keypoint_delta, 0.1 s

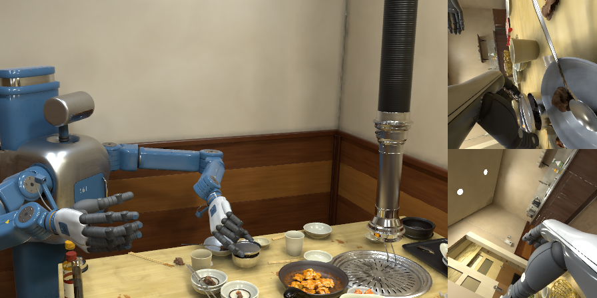R -232 448 1165, 95 -18 25, 26 1 -97, 136, tips 21 -16 175, 30 148 177, 6 149 178, -18 150 173, -40 147 146. L 79 774 1644, 77 59 -25, 30 1 95, 69, tips 21 -6 176, 21 -128 178, 9 -64 89, -15 -61 79, -31 -59 72. Camera 1568, 0 25 97, 100 -1 0

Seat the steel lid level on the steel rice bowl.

R500500500t500500500 L502500501496500484505500514t501488500i500511501m500500500r500500500l501501500
